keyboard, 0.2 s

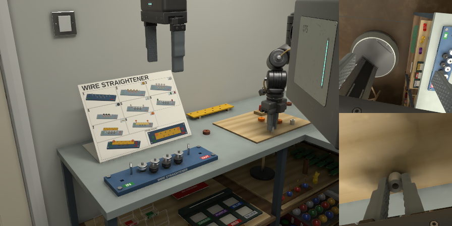R 424 520 1259, 0 100 0, 83 0 56, 19. L -14 112 630, 0 100 0, -43 0 90, 110. Base. Camera 554, -1 33 94, 100 3 0

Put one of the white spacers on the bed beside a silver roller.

R> a1 r25 x9
